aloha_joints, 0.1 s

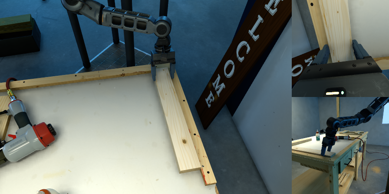R joints -62 44 -64 61 -159 79 71, 344 662 42, 23 23 -94, 72 -70 1, 74. Torso joints 470. Camera 949 984 769, -50 -35 -79, -57 82 0
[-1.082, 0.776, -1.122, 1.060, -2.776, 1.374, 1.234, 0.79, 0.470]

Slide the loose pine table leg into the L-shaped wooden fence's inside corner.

[-1.074, 0.786, -1.159, 1.068, -2.748, 1.361, 1.252, 0.65, 0.470]
